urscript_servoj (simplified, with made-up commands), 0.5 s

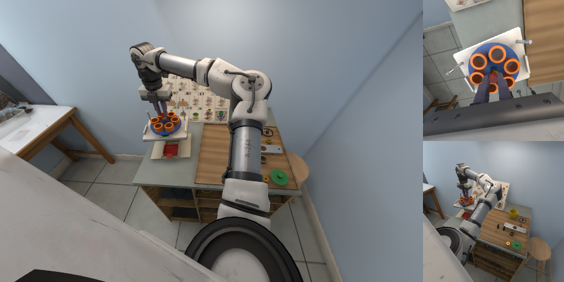R joints -8 111 -91 80 -70 93 68, 613 437 1024, 0 0 -100, 35 -94 0, 18. Torso joints 610. Base. Camera 242 33 1400, 61 28 -74, 41 -91 0
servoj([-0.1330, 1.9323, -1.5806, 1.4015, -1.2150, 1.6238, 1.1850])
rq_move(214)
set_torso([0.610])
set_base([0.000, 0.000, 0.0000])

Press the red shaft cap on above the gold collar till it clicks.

servoj([-0.1278, 1.9242, -1.5877, 1.4181, -1.2247, 1.6084, 1.1930])
rq_move(232)
set_base([0.000, 0.000, -0.0001])
